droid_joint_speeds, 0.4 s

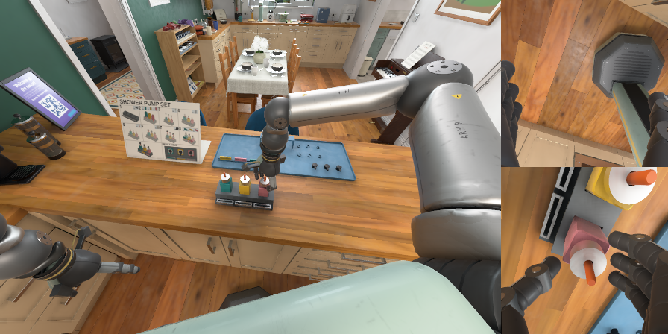R joints 106 35 -112 112 -71 3 156, 505 -160 1061, 8 2 -100, 99 15 8, 50, tips 0 -33 145, 23 32 147, 0 34 146, -23 32 146. L joints 125 85 -134 143 -82 -6 -124, 299 361 1038, 0 0 -100, 0 -100 0, 126, tips 0 76 145, 23 -74 147, 0 -74 147, -23 -74 147. Torso joints 864. Base. Camera 131 -16 1589, 65 -14 -75, -22 -98 0

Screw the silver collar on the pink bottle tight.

[0.05, 0.06, -0.08, 0.00, 0.13, 0.07, -1.24, 0.61, 0.000, 0.000, 0.000, 0.000, 0.000, 0.000, 0.000, 0.000, 0.000, 0.000, 0.000, 0.000, 0.00, 0.00, 0.00, 0.00, 0.00, 0.00, 0.00, 0.00, 0.000, 0.000, 0.000, 0.000, 0.000, 0.000, 0.000, 0.000, 0.000, 0.000, 0.000, 0.000, 0.000, 0.000, 0.000, 0.000]
